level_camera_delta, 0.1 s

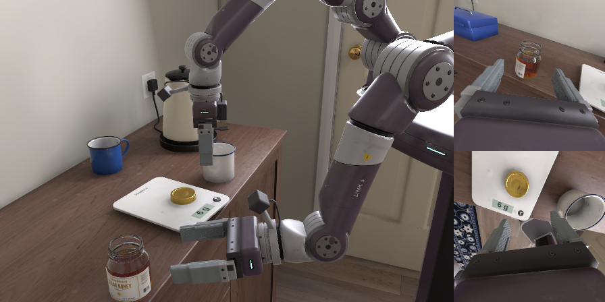R -50 372 855, 0 100 -1, -2 1 100, 78. L -74 416 552, -99 15 3, 3 0 100, 94. Camera 1336, -1 40 92, 100 1 0

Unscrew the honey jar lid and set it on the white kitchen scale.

done
